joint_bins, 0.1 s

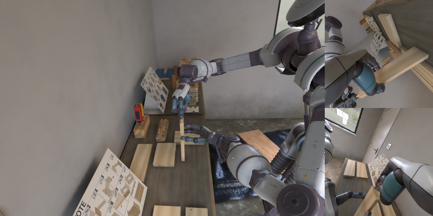R joints 72 41 -61 116 74 -49 6, 601 64 1132, 6 35 -93, 44 83 34, 0, tips 30 54 100, 26 60 154, 8 55 93. L joints 55 54 -86 126 -56 -40 14, 589 55 1006, 100 0 3, 0 100 4, 48, tips 20 -22 153, 29 -91 155, 5 -91 154. Torso joints 546. Base. Camera 535 980 1704, 15 -86 -49, -99 -12 -9

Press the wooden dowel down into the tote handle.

128 128 128 128 128 128 128 0 128 128 128 128 128 128 128 128 128 128 128 128 128 128 128 128 72 128 128 128 128 128 128 128 128 128 128 128 128 128
